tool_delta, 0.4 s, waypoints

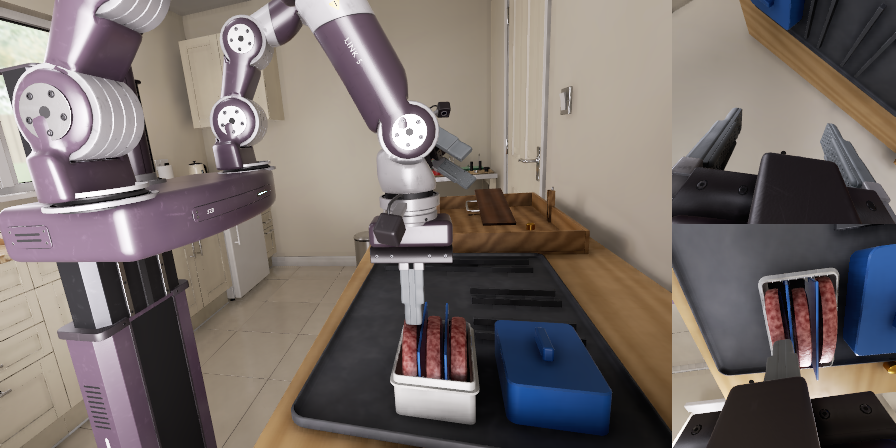R 78 222 425, -1 100 0, 97 1 -24, 0. L 228 69 665, 55 51 -66, 34 59 73, 94. Base. Camera 330, -2 22 97, 100 10 0

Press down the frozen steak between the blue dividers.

R495523504499501513500 L500500500 B500500500
